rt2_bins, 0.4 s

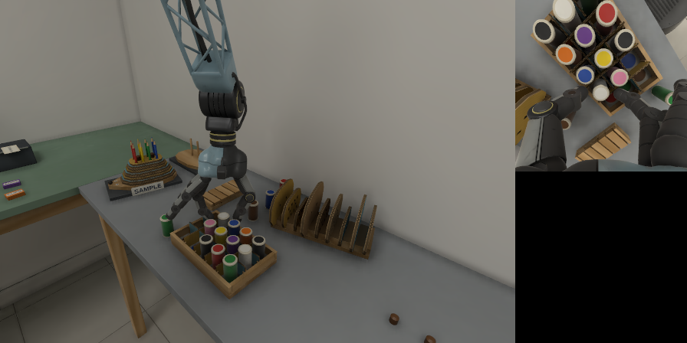R 690 38 74, -13 -8 -99, -62 78 2, 45, tips 0 -35 176, 30 121 160, 0 33 178, -30 121 160. Base. Camera 291 -358 477, 72 53 -45, 60 -80 2

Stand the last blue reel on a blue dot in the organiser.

0 134 127 142 133 123 101 179 128 128 128 128 128 128 128 128 128 128 128 128 128 128 128
